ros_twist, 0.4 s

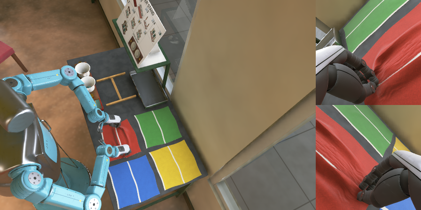R 491 -122 16, 2 0 -100, 100 0 2, 3, tips 15 38 125, 21 55 126, 4 58 126. L 503 73 14, 1 0 -100, -100 1 -1, 0, tips 15 -47 120, 23 -52 123, 5 -53 122. Base. Camera 347 -605 1500, 28 42 -86, 91 -39 10

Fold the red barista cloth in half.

right_twist: {linear: {x: 0.001, y: -0.001, z: 0.003}, angular: {x: 0.00, y: 0.00, z: 0.00}}
right_gripper: {position: 0.000}
right_thumb: {thumb_x: 0.001, thumb_y: 0.026, thumb_z: -0.010}
right_index: {index_x: -0.003, index_y: -0.016, index_z: -0.006}
right_middle: {middle_x: 0.000, middle_y: -0.009, middle_z: -0.004}
left_twist: {linear: {x: 0.000, y: -0.001, z: -0.004}, angular: {x: 0.00, y: 0.00, z: 0.00}}
left_gripper: {position: 0.000}
left_thumb: {thumb_x: 0.000, thumb_y: 0.000, thumb_z: 0.000}
left_index: {index_x: 0.001, index_y: 0.004, index_z: -0.001}
left_middle: {middle_x: 0.000, middle_y: 0.003, middle_z: 0.000}
cmd_vel: {linear: {x: 0.000, y: 0.000}, angular: {z: 0.000}}
